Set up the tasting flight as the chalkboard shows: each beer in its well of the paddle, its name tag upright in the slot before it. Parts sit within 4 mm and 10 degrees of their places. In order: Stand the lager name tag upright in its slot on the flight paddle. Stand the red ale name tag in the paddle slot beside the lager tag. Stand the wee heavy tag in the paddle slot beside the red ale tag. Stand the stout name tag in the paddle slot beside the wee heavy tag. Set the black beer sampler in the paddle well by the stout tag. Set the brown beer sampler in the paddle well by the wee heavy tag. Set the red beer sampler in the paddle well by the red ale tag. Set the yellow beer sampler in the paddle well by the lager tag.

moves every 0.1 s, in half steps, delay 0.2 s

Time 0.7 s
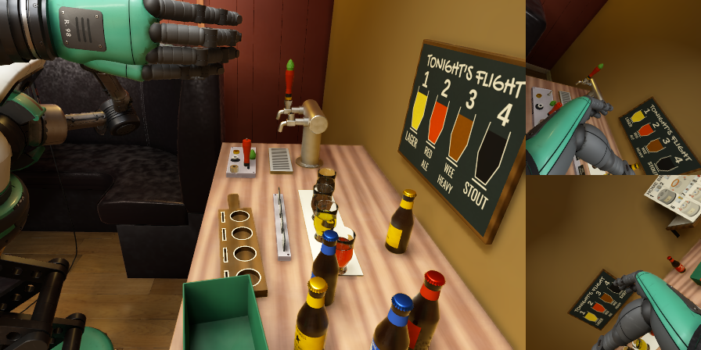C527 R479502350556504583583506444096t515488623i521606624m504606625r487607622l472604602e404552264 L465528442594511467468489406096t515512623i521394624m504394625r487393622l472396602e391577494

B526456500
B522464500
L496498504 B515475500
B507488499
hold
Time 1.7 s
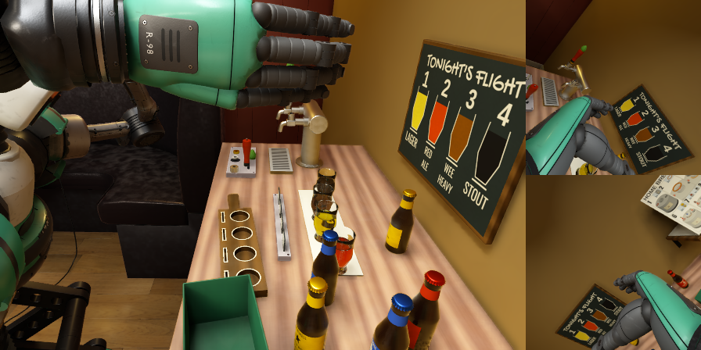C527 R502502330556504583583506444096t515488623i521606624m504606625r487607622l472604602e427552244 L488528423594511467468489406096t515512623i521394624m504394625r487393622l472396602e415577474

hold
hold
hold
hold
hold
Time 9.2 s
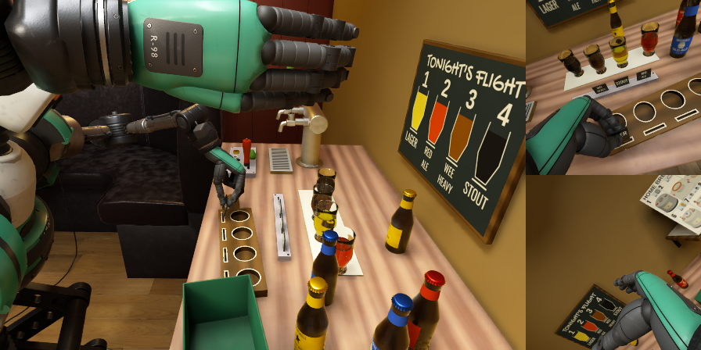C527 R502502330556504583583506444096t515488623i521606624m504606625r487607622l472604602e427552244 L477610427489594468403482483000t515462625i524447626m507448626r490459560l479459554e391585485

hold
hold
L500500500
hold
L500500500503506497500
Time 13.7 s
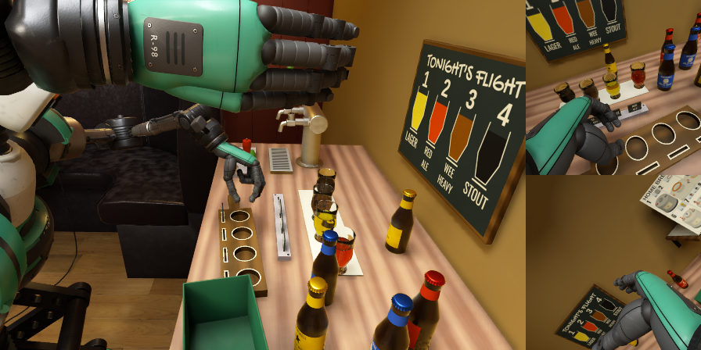C527 R502502330556504583583506444096t515488623i521606624m504606625r487607622l472604602e427552244 L492600416506592460400504493020t515470624i524436625m507436625r490460566l479461559e396586483

L577518448497506503500
L566524459500504503500
L544524474499502501500
L523520487
L509512495499500499500
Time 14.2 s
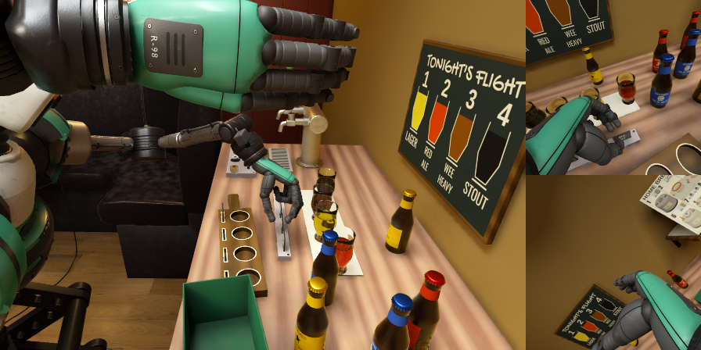C527 R502503330556504583583506444096t515488623i521606624m504606625r487607622l472604602e427552244 L511605402499591458400498499020t515470624i524436625m507436625r490460566l479461559e418589468

hold
hold
hold
L499510501501500499500
L499522501t500498500i500503500m500503500
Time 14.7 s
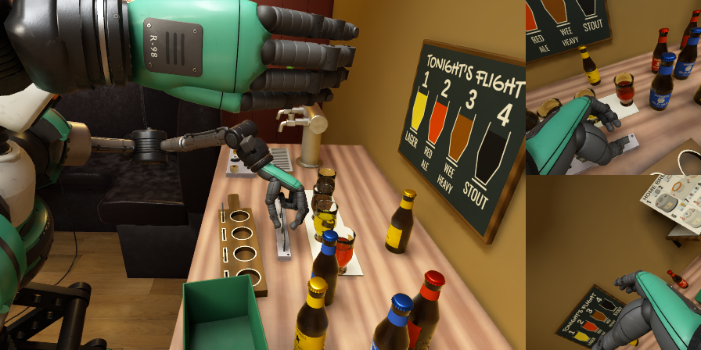C527 R502502330556504583583506444096t515488623i521606624m504606625r487607622l472604602e427552244 L513607401499590457400499499020t515470624i524436625m507436625r490460566l479461559e420590465

L501532501t500496500i500505500m500505500
L501536501i500505500e494508503
L500530500t499497500i499505500m500505500
L500518500t499497500i499505500m500505500
Lt500497500i500506500m500505500
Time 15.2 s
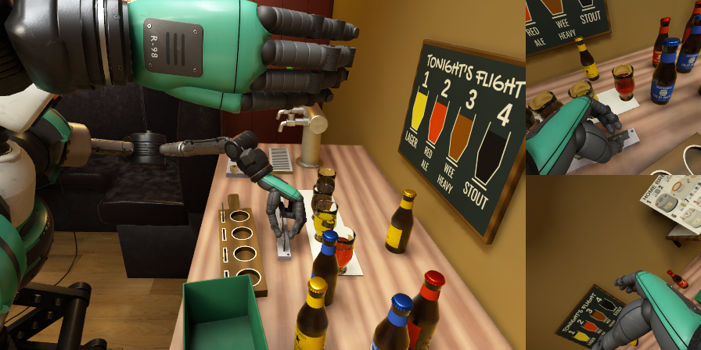C527 R502503330556504583583506444096t515488623i521606624m504606625r487607622l472604602e427552244 L513615401500591458400499500011t515467624i524441626m507441625r490460566l479461559e419592466

L499502501t500497501i500506500m500505500
Lt500497501i500505500m500505500
Lt500496500
Lt500498499m499501499
Lt501494498i499504499m499502499r500500499l500500499
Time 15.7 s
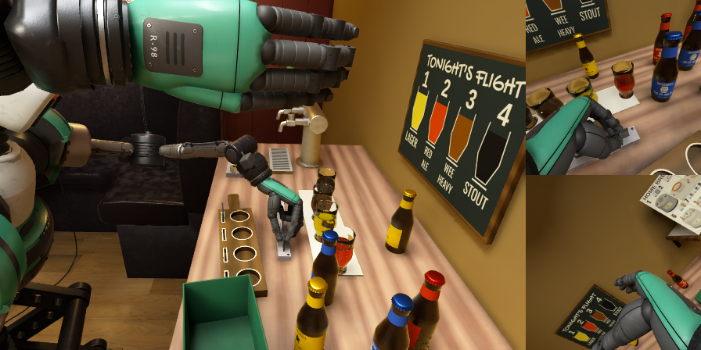C527 R502502330556504583583506444096t515488623i521606624m504606625r487607622l472604602e427552244 L513616401500591458400499500001t515464625i524448626m507447626r490460566l479461559e418593466

Lt501493497i499504498m499503498r500500497l501500497
hold
Lr500500497
Lr500500497l500499498
Lt500493499i499504499
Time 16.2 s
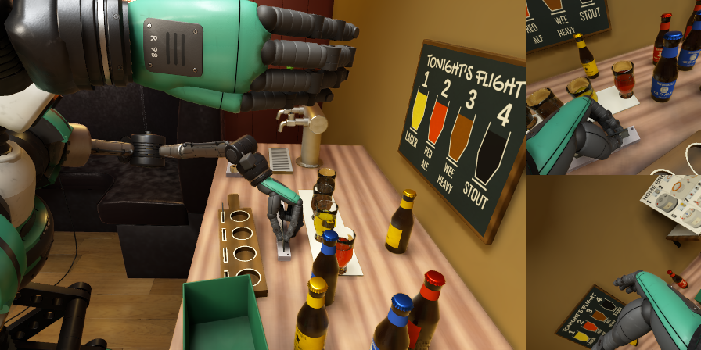C527 R502502330556504583583506444096t515488623i521606624m504606625r487607622l472604602e427552244 L513616401500591458400499500000t515463624i524449625m506448625r490460563l479461557e418593466

L500498500
L500490500r500499498l500499498
L500480500
L496464501501500501500
L486450502503498503500
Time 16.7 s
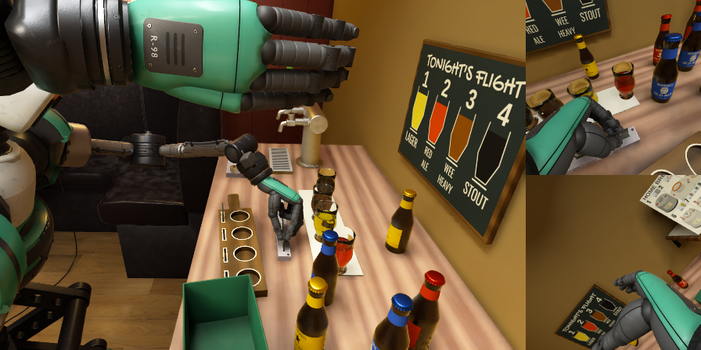C527 R502502330556504583583506444096t515488623i521606624m504606625r487607622l472604602e427552244 L513614401500591458400499500000t515462625i524449626m506448625r490459560l478459554e419592466

L453450508505494509500
L420458516508490512500
L401478519509488516500
L397498521509486519500e457484539
L406514518509488519500
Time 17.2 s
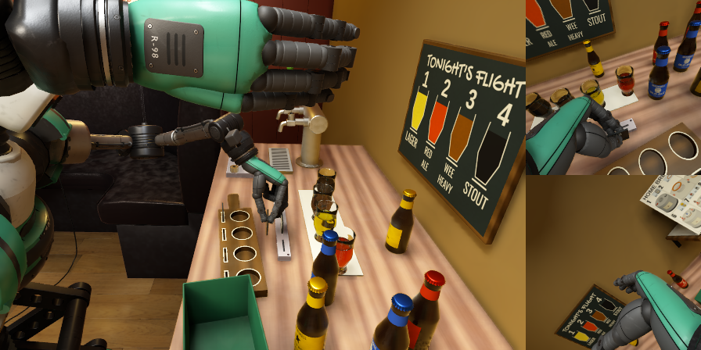C527 R502502330556504583583506444096t515488623i521606624m504606625r487607622l472604602e427552244 L501604404496592462400493494000t515462625i524449626m506448625r490459559l478459553e416588470

L419524515508490515500
L444528510505494509500
L473526506503498506500
L491516502
L497506500
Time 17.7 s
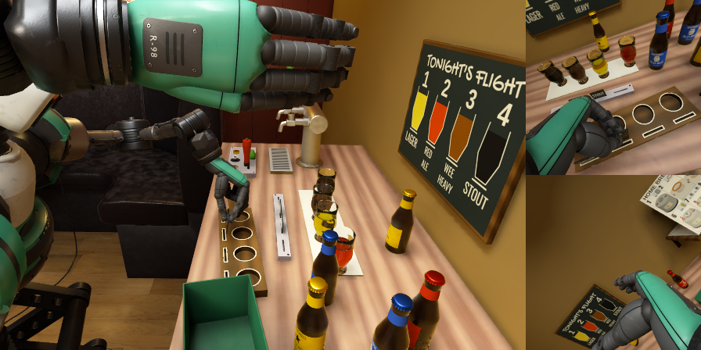C527 R502502330556504583583506444096t515488623i521606624m504606625r487607622l472604602e427552244 L480608408489594467403483483000t515462625i524449626m506448625r490459559l478459553e405586478

hold
hold
L500500500500500503500
L503504500498498507500
L503508500497496511500
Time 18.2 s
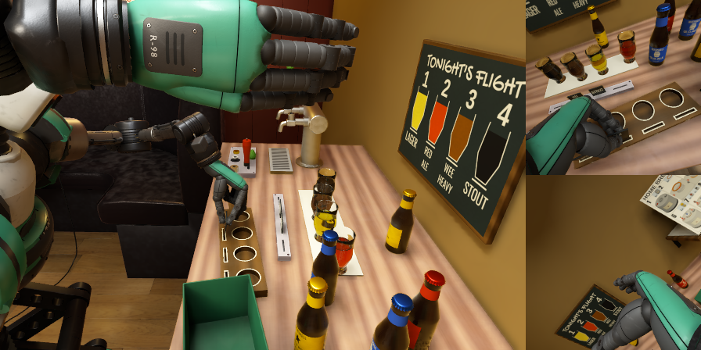C527 R502502330556504583583506444096t515488623i521606624m504606625r487607622l472604602e427552244 L480610408487594467403481484000t515462625i524449626m506448625r490459559l478459553e404587479

L503508500497498508500
L500506500
L500504500
L500504500502498496500
L497504497502498487500
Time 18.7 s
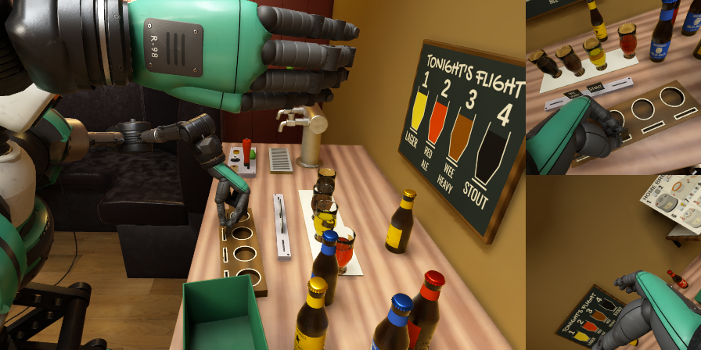C527 R502502330556504583583506444096t515488623i521606624m504606625r487607622l472604602e427552244 L480612408482592465405475483000t515462625i524449626m506448625r490459559l478459553e406588478

L492504497501500480500
L489504499498500480500
L490508504494500481500
L493510504491500484500
L493510504488500487500
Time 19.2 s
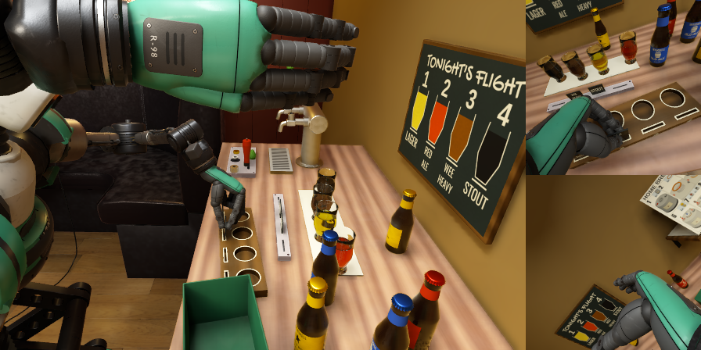C527 R502502330556504583583506444096t515488623i521606624m504606625r487607622l472604602e427552244 L479613408497593464402490482000t515462625i524449626m506448625r490459559l478459553e399590481

L494508505489500488500
L496504504493500493500
hold
hold
L500500500500498500500t500495498m500502499r500499499
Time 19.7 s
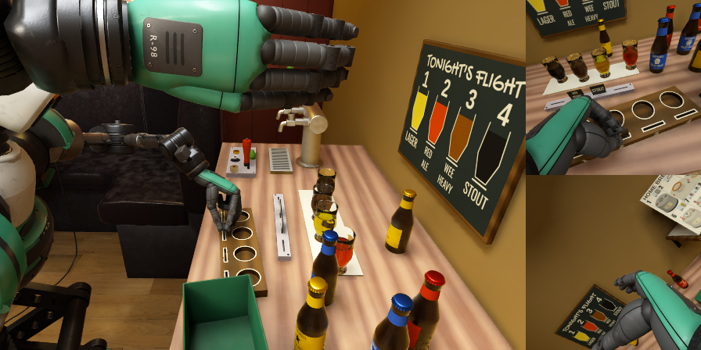C527 R502502330556504583583506444096t515488623i521606624m504606625r487607622l472604602e427552244 L478615409505590457402497483000t515462625i524449626m506448625r490459559l478459553e391591483

Lt500498500i500501500m500501500r500499500
L500500500t500501500i500499500m500499500r500501500
Lt500501500i500498500m500499500r500501500
Lt500502500i500497500m500498500
Lt500502500i500495500m500497500
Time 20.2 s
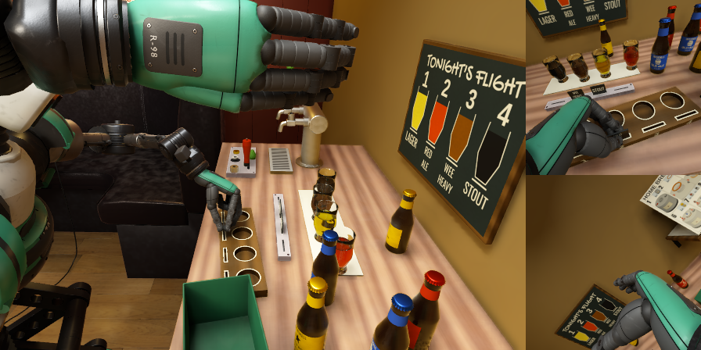C527 R502502330556504583583506444096t515488623i521606624m504606625r487607622l472604602e427552244 L478615409505590457402497482001t514464625i524449626m506447626r490459559l478459553e391591483

Lt500505500i500490500m500494500r500500501l500500501
Lt501508499i501487499m500490500r500500503l501502503
Lt501505499i501488500m500492500r500500504
Lt501502499i501492499r500500504l501501503
L500496500i500497500r500499503l500500502
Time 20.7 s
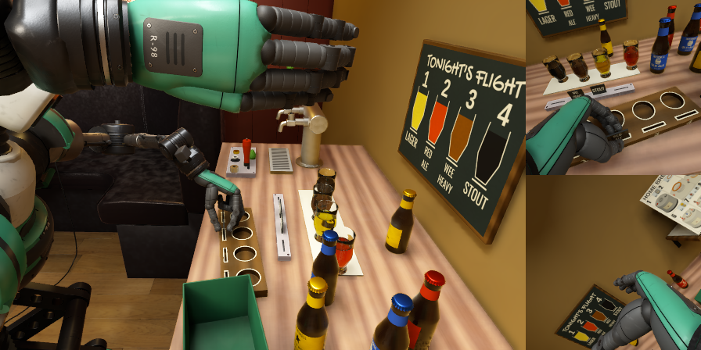C527 R502502330556504583583506444096t515488623i521606624m504606625r487607622l472604602e427552244 L478615409505590457402497482016t515471625i523441625m506439625r490460561l479460555e391591483

L500488500r500500502l500500502
L500474500r500500502l500500502
L503454503
L512444510500502500500e515476502
L538448527500506500500e521476500
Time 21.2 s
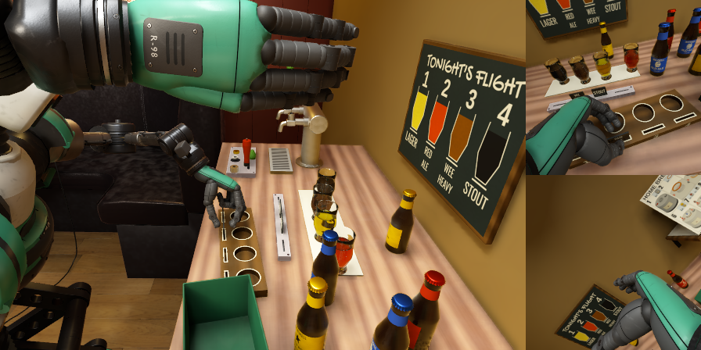C527 R502502330556504583583506444096t515488623i521606624m504606625r487607622l472604602e427552244 L478611409505590457402497482021t515471624i524435625m506436625r490460565l479461559e392590483

L562460544499510499500
L574478554499512499500
L577492557501512499500
L578502559501512499500
L575510556500512497500
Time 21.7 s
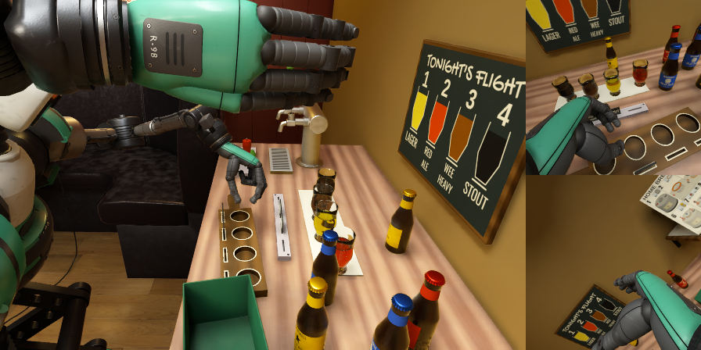C527 R502503330556504583583506444096t515488623i521606624m504606625r487607622l472604602e427552244 L494601421502590457400497491021t515471624i524435625m506436625r490460566l479461559e400586481

L571516552500510497500
L562520544500506497500
L541522530501504499500
L520520517501502499500
hold
